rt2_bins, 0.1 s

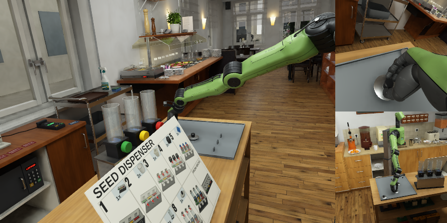R 448 -728 33, 14 -2 -99, -13 -99 0, 23, tips 15 27 124, 23 64 126, 7 66 125, -10 40 66. Base. Camera 842 440 519, -29 -91 -30, -94 33 -8

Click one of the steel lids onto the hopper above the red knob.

0 128 128 128 128 128 128 214 128 127 128 128 127 128 128 127 128 128 128 128 128 128 128
